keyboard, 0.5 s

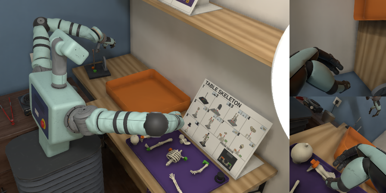R 44 1001 1128, -26 96 8, -48 -21 85, 27, tips 13 20 104, 18 59 105, 3 60 105. L -214 814 1706, -22 75 62, -93 3 -36, 25, tips 13 -20 105, 18 -58 106, 4 -58 106. Base. Camera 1059, 1 57 82, 100 -2 0

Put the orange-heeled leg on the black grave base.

R> a6 f23 w2
